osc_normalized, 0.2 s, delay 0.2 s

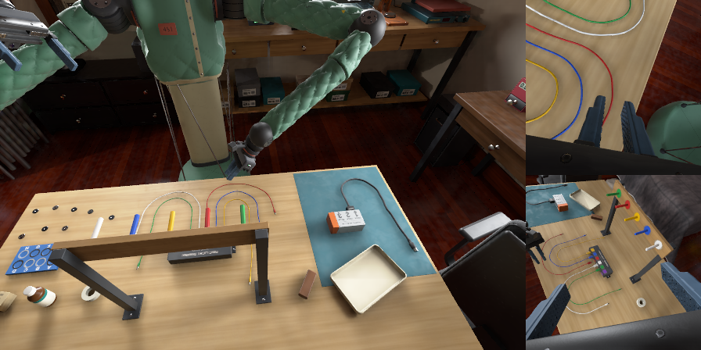R 632 -283 1298, 61 48 -63, 79 -46 41, 110. L 618 70 818, 5 -65 -76, -100 -7 0, 21. Camera 1277 29 1533, -65 17 -74, 26 96 -1

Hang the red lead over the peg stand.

[0.000, 0.000, 0.000, 0.000, 0.000, 0.000, -1.00, -0.002, -0.062, -0.103, 0.000, 0.000, 0.000, 0.62]
